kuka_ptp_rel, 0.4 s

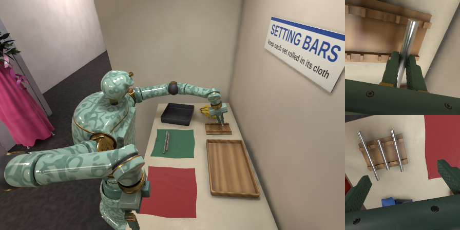R joints 38 131 -15 113 164 -107 42, 331 -464 248, 0 0 -100, 0 100 0, 110. L joints 105 24 -88 58 -128 93 98, 718 201 79, 31 0 -95, 95 0 31, 14. Torso joints 225. Base. Camera 479 -734 786, -8 82 -57, 100 5 -5

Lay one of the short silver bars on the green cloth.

R: PTP_REL {A1 0.09, A2 0.04, A3 -0.04, A4 0.06, A5 0.03, A6 -0.01, A7 0.01}
L: PTP_REL {A1 1.81, A2 6.90, A3 -1.06, A4 23.04, A5 -0.95, A6 8.27, A7 11.59}
L: GRIP(8.9)
